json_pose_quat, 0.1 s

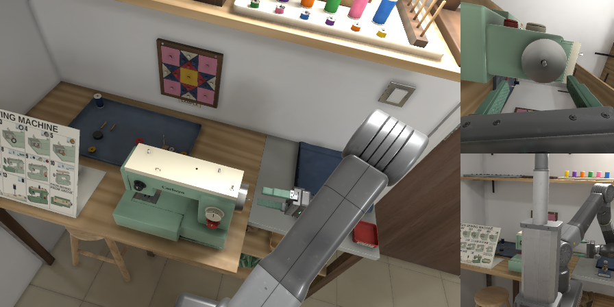R 448 -30 198, -5 100 -4, -24 3 97, 91. Base. Camera -3 54 892, 64 5 -77, 22 -97 12
{"arm": {"position": [0.448, -0.030, 0.198], "rotation": [0.066, -0.102, 0.714, 0.690], "gripper": 0.091}, "base": [0.000, 0.000, 0.000]}

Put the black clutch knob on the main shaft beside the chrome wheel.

{"arm": {"position": [0.497, -0.035, 0.185], "rotation": [0.053, -0.204, 0.734, 0.646], "gripper": 0.051}}
